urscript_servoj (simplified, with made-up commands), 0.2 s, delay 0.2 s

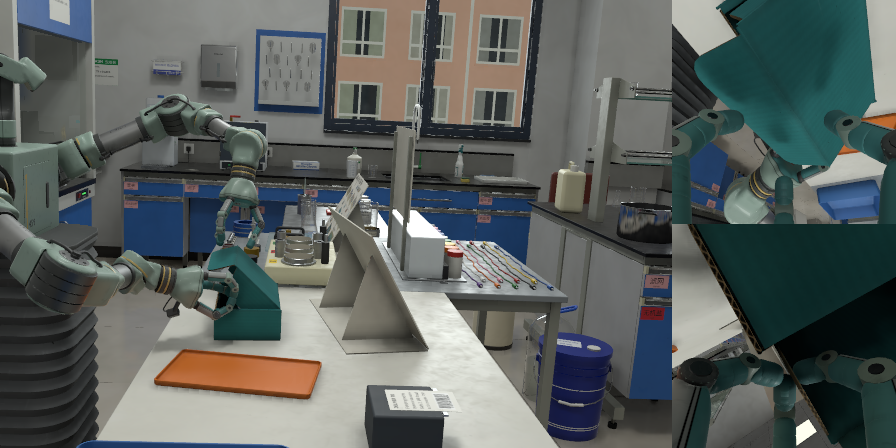R joints 69 44 -97 126 11 -74 81, 571 -96 951, 89 34 -29, 6 56 83, 4, tips 0 -10 132, 13 10 133, -4 3 132. L joints 120 15 -127 76 -54 77 23, 545 32 1056, -12 -35 -93, 98 9 -16, 76, tips 0 46 146, 40 -23 146, -40 -23 147. Torso joints 354. Base. Camera 704 -1581 1389, 6 98 -17, 100 -5 5
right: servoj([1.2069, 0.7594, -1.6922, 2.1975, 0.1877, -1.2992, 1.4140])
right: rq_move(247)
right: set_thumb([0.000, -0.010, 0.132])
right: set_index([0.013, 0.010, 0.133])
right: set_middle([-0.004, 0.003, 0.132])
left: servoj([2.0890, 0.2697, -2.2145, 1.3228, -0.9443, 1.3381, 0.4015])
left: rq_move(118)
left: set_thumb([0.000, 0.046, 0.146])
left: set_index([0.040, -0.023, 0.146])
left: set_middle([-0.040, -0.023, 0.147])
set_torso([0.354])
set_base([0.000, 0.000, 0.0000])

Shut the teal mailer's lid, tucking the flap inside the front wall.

right: servoj([1.2072, 0.7608, -1.6932, 2.1965, 0.1847, -1.2947, 1.4134])
right: rq_move(255)
right: set_thumb([0.000, -0.008, 0.131])
right: set_index([0.010, 0.005, 0.131])
right: set_middle([-0.001, 0.002, 0.130])
left: servoj([2.0955, 0.0256, -2.2422, 1.1053, -1.1771, 1.6852, 0.3168])
left: rq_move(94)
left: set_thumb([0.000, 0.053, 0.146])
left: set_index([0.046, -0.026, 0.146])
left: set_middle([-0.045, -0.026, 0.147])
set_base([0.000, 0.000, -0.0002])
